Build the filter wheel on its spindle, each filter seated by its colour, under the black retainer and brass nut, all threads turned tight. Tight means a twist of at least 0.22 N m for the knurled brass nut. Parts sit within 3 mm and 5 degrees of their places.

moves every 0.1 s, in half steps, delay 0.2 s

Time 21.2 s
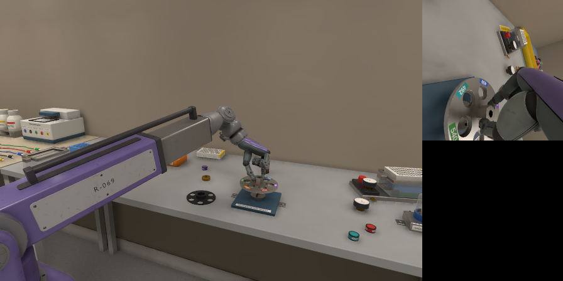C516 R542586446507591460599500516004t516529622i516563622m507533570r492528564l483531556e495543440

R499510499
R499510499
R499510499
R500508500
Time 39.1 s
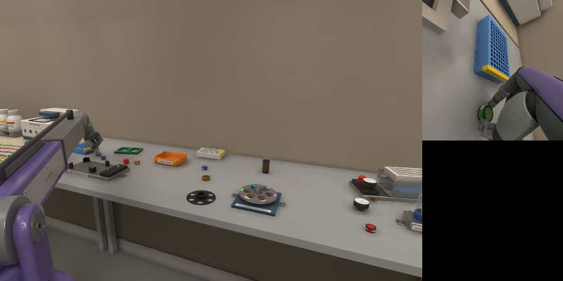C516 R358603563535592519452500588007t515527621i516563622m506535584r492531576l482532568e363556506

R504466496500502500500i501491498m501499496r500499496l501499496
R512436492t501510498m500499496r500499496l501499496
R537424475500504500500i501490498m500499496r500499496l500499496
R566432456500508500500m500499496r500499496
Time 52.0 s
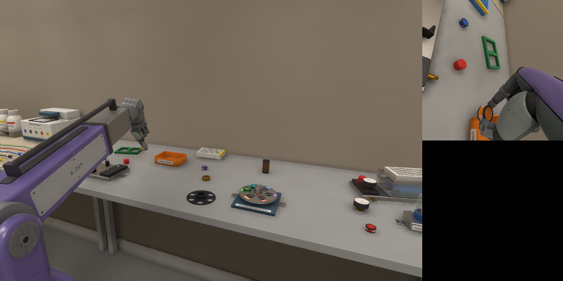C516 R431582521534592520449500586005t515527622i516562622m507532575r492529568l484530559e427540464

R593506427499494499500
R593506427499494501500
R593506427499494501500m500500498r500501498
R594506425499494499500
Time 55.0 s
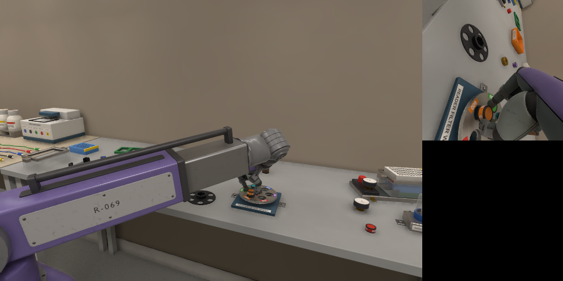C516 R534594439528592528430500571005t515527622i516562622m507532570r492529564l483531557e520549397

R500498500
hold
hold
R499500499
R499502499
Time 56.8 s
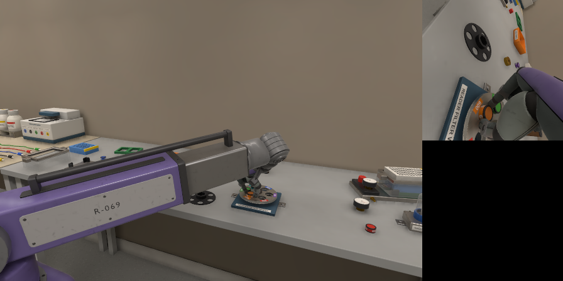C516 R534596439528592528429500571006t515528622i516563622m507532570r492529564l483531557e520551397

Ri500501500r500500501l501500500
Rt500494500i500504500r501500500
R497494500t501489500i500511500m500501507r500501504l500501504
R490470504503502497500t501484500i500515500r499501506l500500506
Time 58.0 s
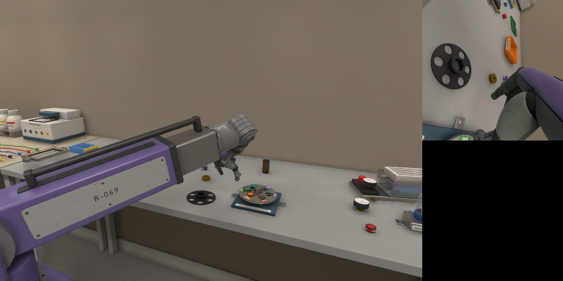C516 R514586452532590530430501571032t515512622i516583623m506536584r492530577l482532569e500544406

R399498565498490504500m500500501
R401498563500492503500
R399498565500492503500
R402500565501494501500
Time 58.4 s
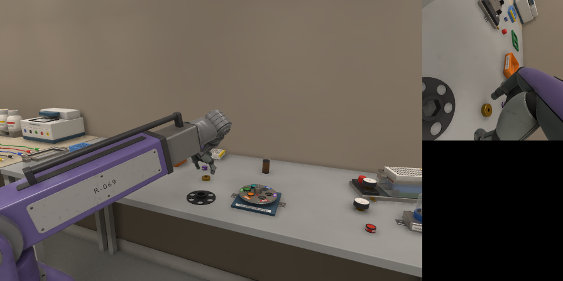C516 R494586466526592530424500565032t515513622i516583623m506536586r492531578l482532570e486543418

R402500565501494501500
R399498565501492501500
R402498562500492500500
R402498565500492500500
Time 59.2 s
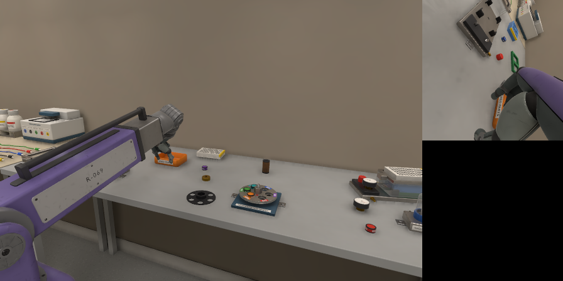C516 R453586493523592531418501557032t515513622i516583623m506536587r492531578l482532570e455543442

R404498563501494501500
R402498565501492501500
R401498563501492501500
R404498563501494501500
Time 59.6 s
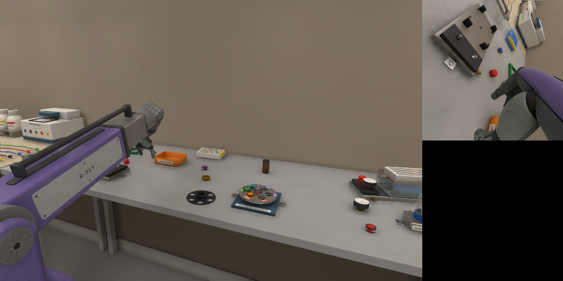C516 R433586506521592532415501553032t515513622i516583623m506536587r492531578l482532570e440543454

R402500565501494501500
R402500565501494501500
R404498563501492501500
R404496563501492501500
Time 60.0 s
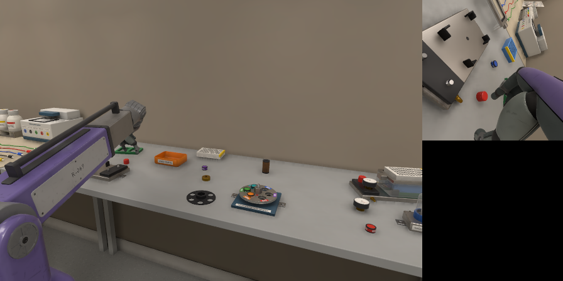C516 R412586520520592533413501549032t515513622i516583623m506536587r492531578l482532570e424542468

R404498563501494501500
R404498563501494501500
R405502562501494501500
R411516559
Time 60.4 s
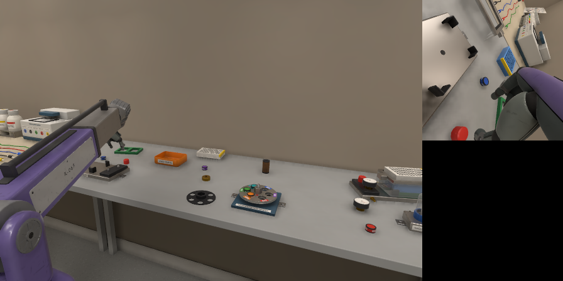C516 R392586533518592534411501545032t515513622i516583623m506536587r492531578l482532570e408542482

R420534551503496500500
R449548533503496500500
R477550516
R494534503
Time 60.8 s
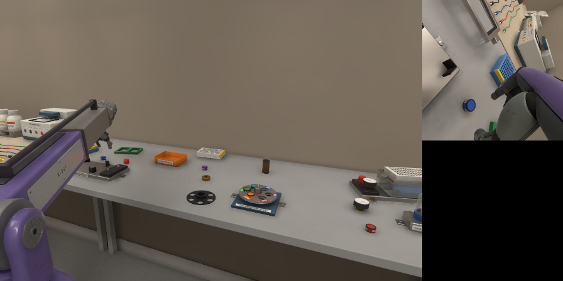C516 R373590545517592535409501542032t515513622i516583623m506536587r492531578l482532570e393545494

hold
hold
hold
hold
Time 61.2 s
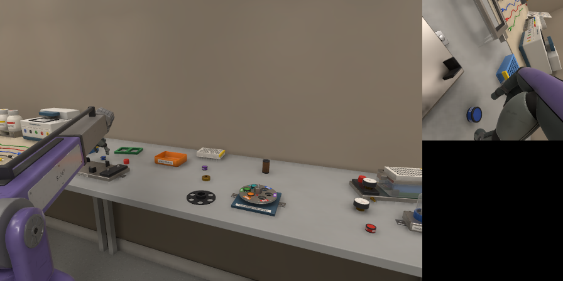C516 R370597548516592536409500541032t515513622i516583623m506536587r492531578l482532570e390551496

hold
hold
R503496497
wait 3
R502510496t500503500i500497500
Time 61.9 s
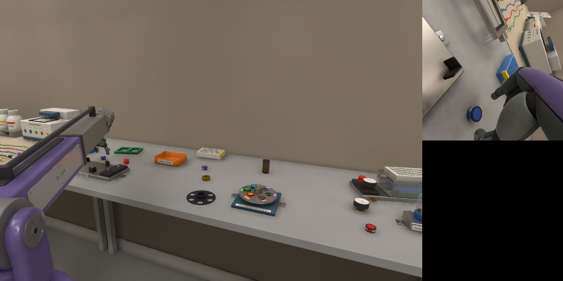C516 R370597548516592536409500541032t515513622i516583623m506536587r492531578l482532570e391551496

R502522496t500506500i500494500
R501528499t500509500i500491500
R501522499t500509500i500489500
R500512497t500507500i500489500
Ri500489499
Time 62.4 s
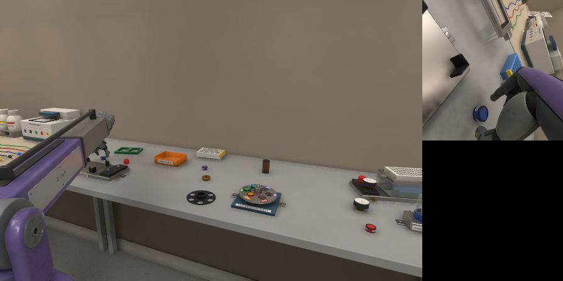C516 R370601548516592536409500541025t515518622i516577623m506536587r492531578l482532570e391555496

Rt500504500i501489499
Rt500506500i500496499
Rt500509500
Rt500502499
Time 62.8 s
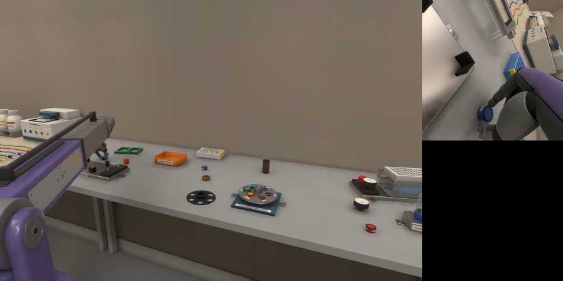C516 R370603547516592536409500541011t515524622i516564622m506536587r492531578l482532570e391556496

R501498499t501504498i501494499m500499497r500500497l501499498
Rt501508497i502488498m500498496r500499496l501499496
Rt501509497m500498496r500499496l502499496
R503492497t501513497i502488497m500498496r500499496l502499496
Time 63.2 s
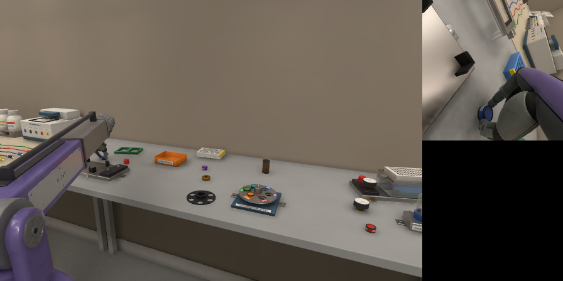C516 R370603548516592536409500541009t515527622i516564622m506536586r492531578l482532570e391556496

R503466497t501514496m500498496r500499496l502500496
R507436493m500499496r500499496l501499496
R529416482500504500500i501488497m500499496r500499496l501499496
R555416469499506501500t501513497m500499496r500499496l500499496
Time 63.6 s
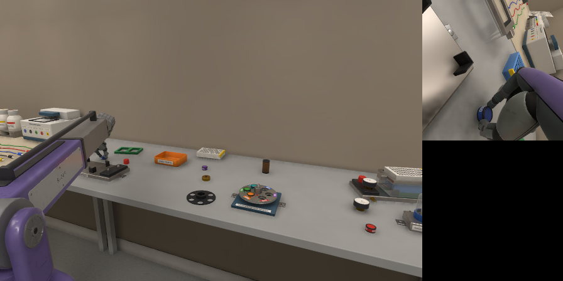C516 R370601548516592536409500541006t515527622i516562622m506534581r492530574l484531564e391555496

R579440456500508500500m500499496r500499496
R595470446500508500500i502487497m500499496r500499496
R602490443500508500500m501499496r500499496l500501498
R606496441500508500500
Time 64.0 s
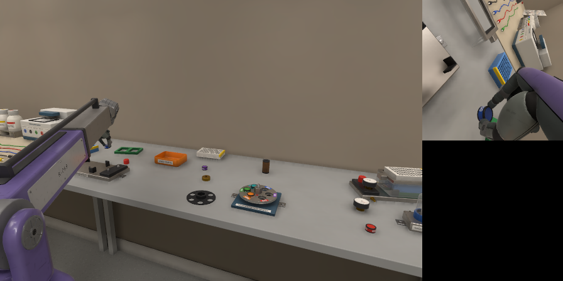C516 R380586542517592535410500544005t515527622i516562622m506532576r492529569l484530559e399542490

R606498441500508500500t501514496i502489497m500500497r500500497
R606498441499508499500
R605498443499508499500
R605498443499510499500m500501498r500501498
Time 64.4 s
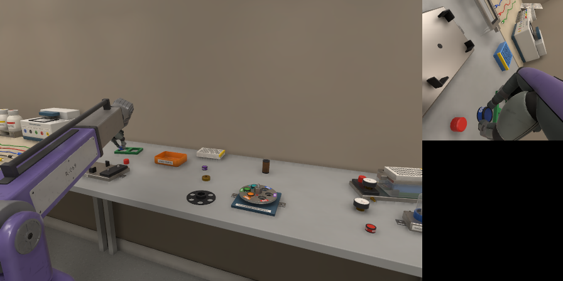C516 R401585531519592534413499549005t515526622i516561622m507532572r492528566l483531557e416541478

R605498443500510500500
R603498444500510500500
R605498443499510499500
R605498443499510499500
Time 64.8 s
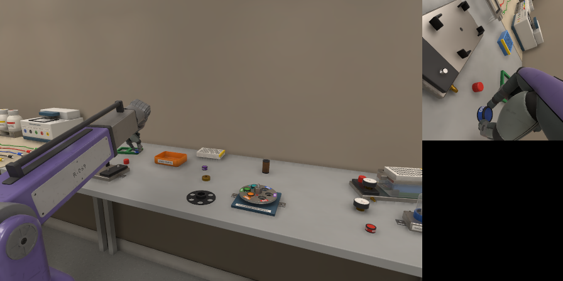C516 R422585519521592533416500555006t515527622i516562622m507533570r492528565l483531557e432542466

R606498441499510499500
R605498443500510500500
R605498443499510499500
R605498443499510499500
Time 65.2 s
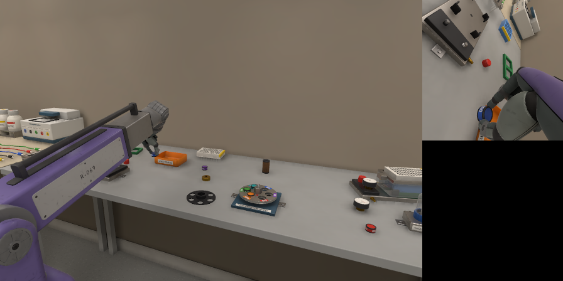C516 R444585508523592531420500560006t515527622i516562622m507533570r492529565l483531557e448542455

R606498441499510499500
R605498443500510500500
R605498443500510500500
R603498444499510499500
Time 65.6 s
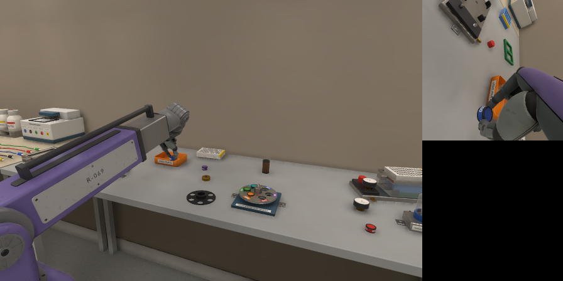C516 R465585496525592529425500566006t515527622i516562622m507533570r492529565l483531557e464542444

R605498443499512499500
R603498444499510499500t502514496r499500498
R605498443499510499500
R605500443499510499500
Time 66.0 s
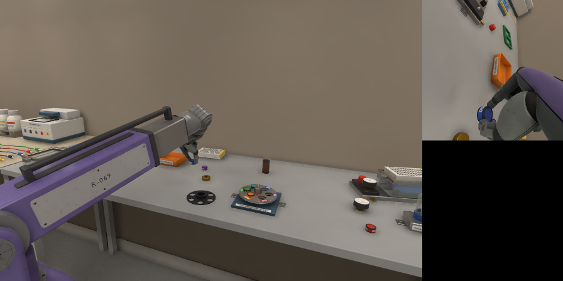C516 R487585484527592528429500571006t515527622i516562622m507533570r492529565l483531557e480542434

R605500443500510500500
R605498443500510500500
R603498444499508499500
R603498444499508499500
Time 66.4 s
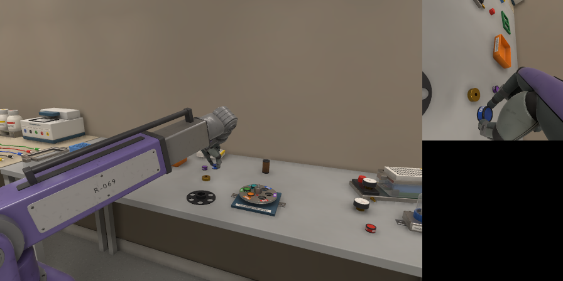C516 R508585473529592526434500575006t515527622i516562622m507533570r492528564l483531557e496542425

R603500444499508499500
R602502443499508499500
R599512445499508499500
R589524452500508500500
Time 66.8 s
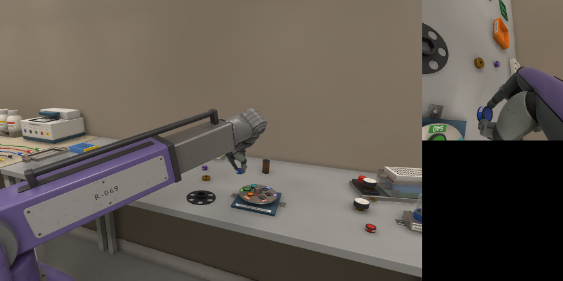C516 R530585461530592524439500579006t515527622i516562622m507533570r492528564l483531557e514541416

R561538466
R532544482500504497500
R510530493
hold
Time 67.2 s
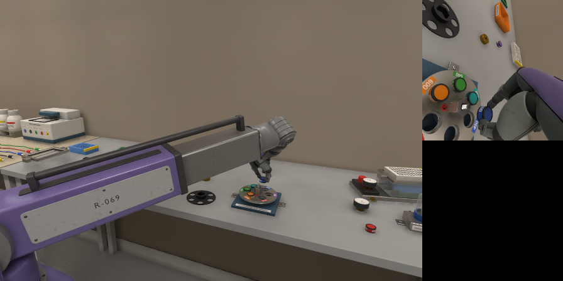C516 R547590452531592523442499582006t515527622i516562622m507533570r492528564l483531557e529545408

R499500499500500500500
hold
hold
hold
R497498500
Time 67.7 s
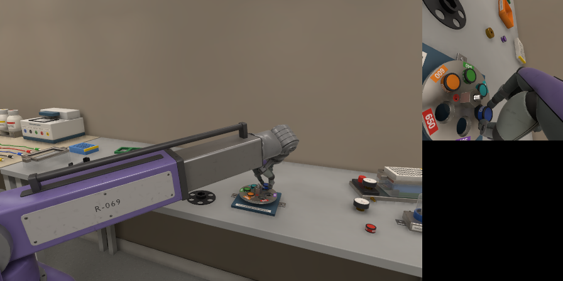C516 R549594451532592522443500582006t515527622i516562622m507533570r492528564l483531557e529549407

R496498501
Rt503514495i501489497
hold
hold
R497500500499500499500
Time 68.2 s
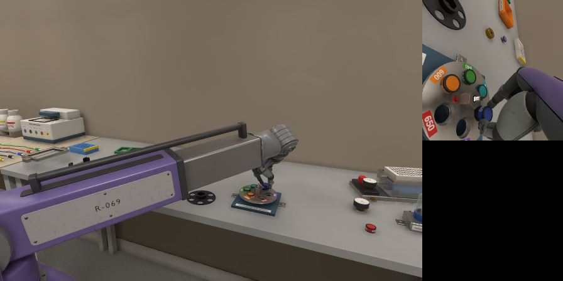C516 R548594451532592522443500582005t516527622i516562622m507533570r492528564l483531557e529549408

R494502503496500493500t500512496
R494506503498500491500
R496508501
R499510499
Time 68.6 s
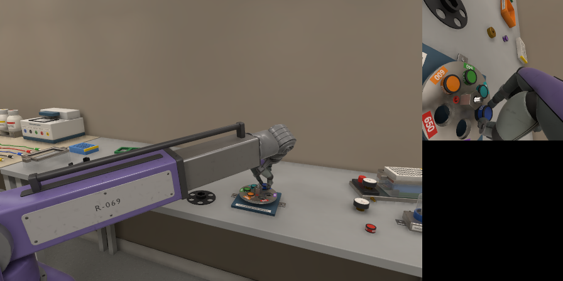C516 R548594452535591521443503582005t517528622i516563622m507533570r492528564l483531557e528549408

R499508499
hold
hold
hold
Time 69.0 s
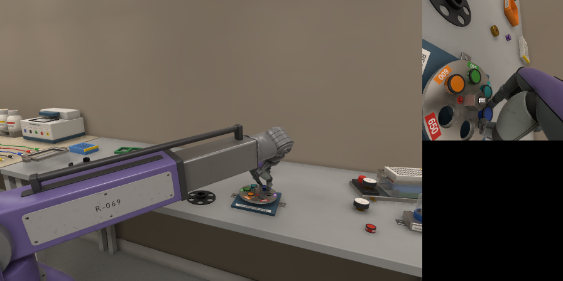C516 R548596452536591521443504582005t517528622i516562622m507533570r492528564l483531557e527551408

R500498500500498500500t500507499i501494499r500500499
Rt500501500i500501500r500500499l500500499
Rt500499500r499500500l499500500
Rr499500500l500500501
Rt500499500i500501500r500500501l500500501
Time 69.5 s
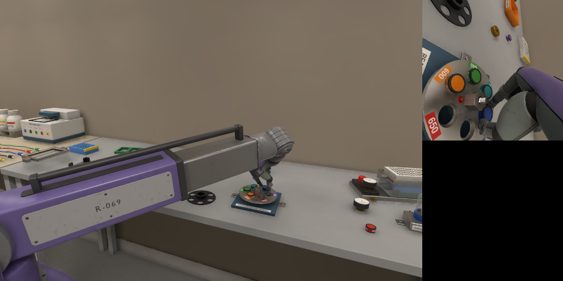C516 R548596452536591521442504582006t516527622i516563622m507533570r492528564l483531557e527551408

Rt500499500r501500500
Rt500495499i500505500m500500501l501500501
R500494497t500490500i500511501m500502505r500500504l500500506
R510476491500502500500t499489500i499515501m500501510r499502509l500500509
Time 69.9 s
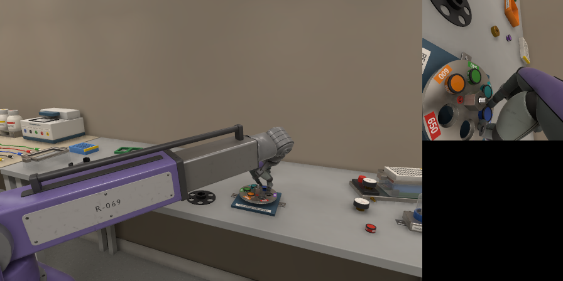C516 R548596452536591521442504582009t516525622i516565622m507533570r492528565l482531557e527551408

R524458481500508500500t499491500i499513500m499502512l500500506
R546460464500520500500t499495500m499501507r500501506l500501507
R563474451500532500500i500504500m500502505r500501503l500501506
R572486445501538499500m500501503r500501503l500502506
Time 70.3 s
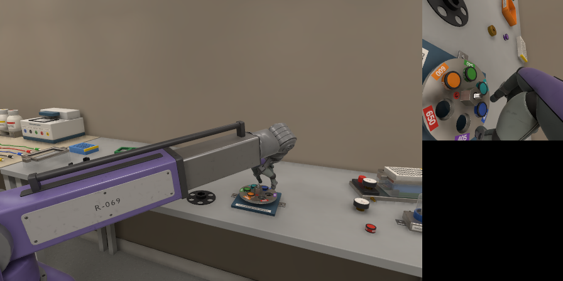C516 R550592450536591520444504583027t516515622i515579623m507534579r492530573l482531564e528547407

R570494450501538499500m500501503r500501502l500501502
R566498451501538499500m500501503r500501502l500501502
R563500453501538499500
R560500456501540499500m500501502
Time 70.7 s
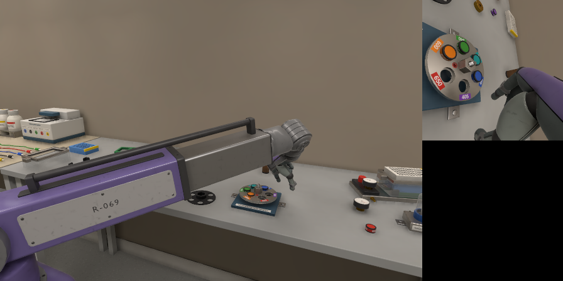C516 R564589440540591512466503594031t515513622i515582623m506535584r492531577l482532569e534544399

R560498456500540497500
R560498456500538497500
R559498458500538497500
R559498458501540499500
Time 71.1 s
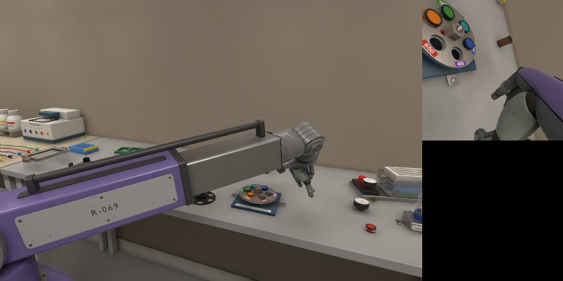C516 R577589430541591501493502600032t515513622i515582623m506536586r492532578l482532570e538545393

R557498456500538497500
R560498456500538497500
R562498455500538497500
R563498453500538497500
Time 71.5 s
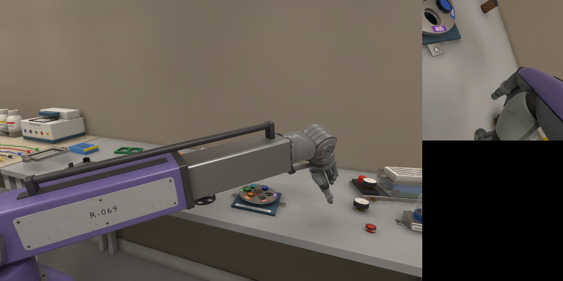C516 R590589421541591490520501598032t515513622i515582623m506537586r492532578l482532570e543545389

R566500451500538497500
R567510452500538497500
R564522455500534497500
R545534467499528499500
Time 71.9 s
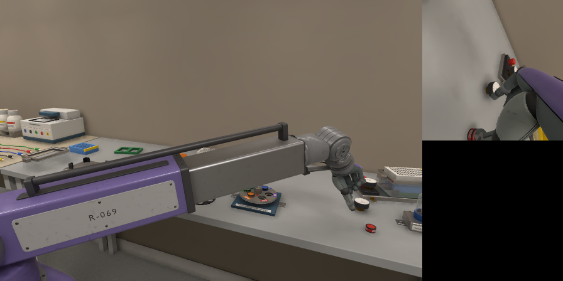C516 R603589411538591480545501589032t515513622i515582623m506537586r492532578l482532570e550545387

R526538481499520499500
R507526493
hold
hold
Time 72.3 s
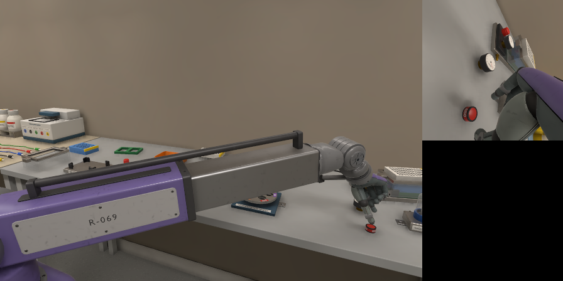C516 R613595404533590473562500578032t515513622i515582623m506537586r492532578l482532570e557550386

hold
R496510501t500501500i500501500
R494524503t500504500i500497500
R494528503t500508500i500494500
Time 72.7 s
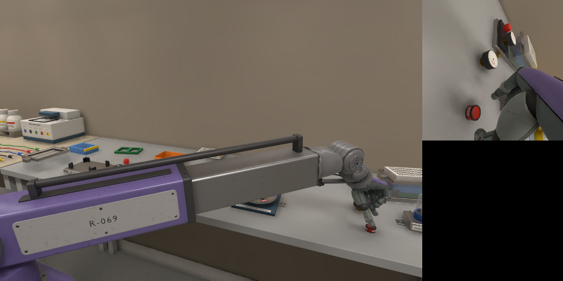C516 R613597403534590472563500578032t515513622i515582623m506537586r492532578l482532570e557552386

R497524500t500510500i500490500
R497514500t500508500i500490500
Rt500505500i500490500
Rt500503500i500491499
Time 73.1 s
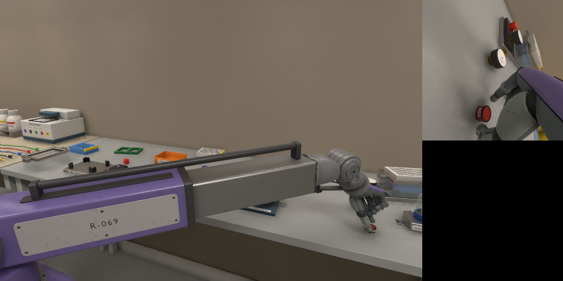C516 R612603404534590472563500578021t515521622i515575623m506537586r492532578l482532570e556556387

R499498499t500504500i501490499
Rt500507500i500495499
Rt500510500i501495499
Rt500501499i500501500
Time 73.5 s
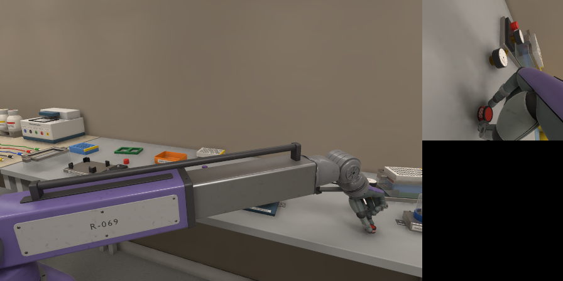C516 R612603404534590472563500578010t515525622i516564622m506537586r492532578l482532570e556557387

Rt501504498i501495499m500499498r500499497l501500499
Rt501507497i501489498m500498496r500499496l502499496
R499492501t501509497
R494468503500502500500t501510497i501489498m500498496r500499496l502499496
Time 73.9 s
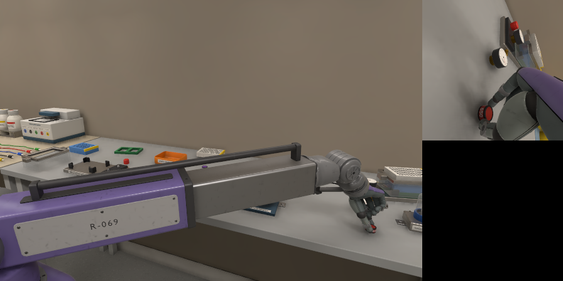C516 R612603404534590472563500578008t515527622i516564622m506536586r492531577l482532570e556557387

R483444508500504500500t501513497i502488497m500498496r500499496l501499496
R452438522500508500500m500498496r500499496l501499496
R422448539500512500500m500499496r500499496l501499496
R400470548500514500500m500499496r500499496l501500496
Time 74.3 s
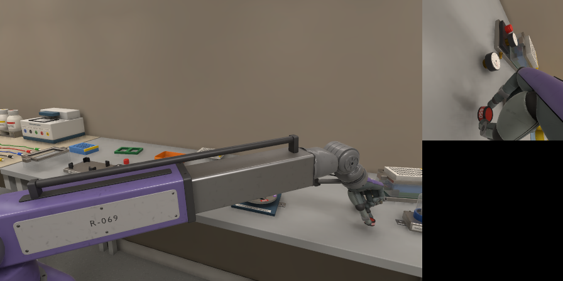C516 R610596405533590472564500577006t515527622i516562622m506534581r492530573l483531564e555553387

R396488549500514500500m500499496r500499496
R393498551500516500500m500499496r500499496l500500498
R394500553500518500500m500499496r500499496l500500498
R396498552500518500500
